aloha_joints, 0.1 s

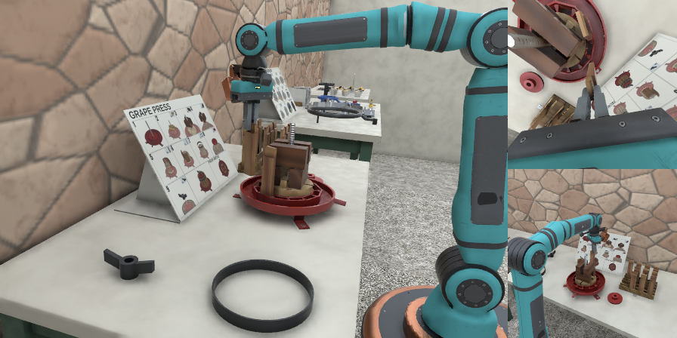R joints 5 2 96 0 82 36, 676 -57 217, 0 -1 -100, 66 75 0, 8. Base. Camera 465 961 418, 18 -94 -30, -98 -20 5
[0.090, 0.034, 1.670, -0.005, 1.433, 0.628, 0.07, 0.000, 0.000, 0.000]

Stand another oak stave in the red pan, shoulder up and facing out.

[0.022, 0.000, 1.710, -0.002, 1.428, 1.108, 0.00, 0.000, 0.000, 0.000]
